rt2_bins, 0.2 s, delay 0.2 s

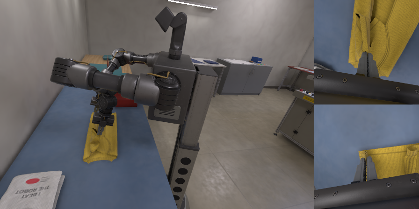R 576 -200 47, 37 -12 -92, -88 -37 -31, 4. L 406 105 104, 22 8 -97, -91 -34 -24, 2. Base. Camera 67 811 714, 4 -89 -46, -99 -11 12

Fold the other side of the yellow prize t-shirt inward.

0 124 127 125 129 122 130 247 120 125 117 129 123 128 246 128 128 128
